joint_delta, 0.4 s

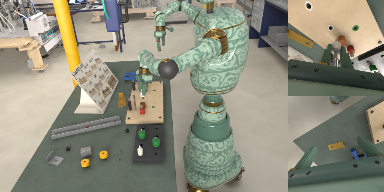R joints 123 69 -116 134 -114 100 -133, 336 -281 1078, 1 0 -100, 26 97 0, 110. L joints 86 42 -95 113 -144 104 -106, 451 193 974, 17 12 -98, -55 83 0, 23. Torso joints 383. Base. Camera 306 1462 1693, 9 -86 -50, -99 -6 -8

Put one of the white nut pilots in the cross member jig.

R500501500500500500499500 L466447487465482465511477 B500500500
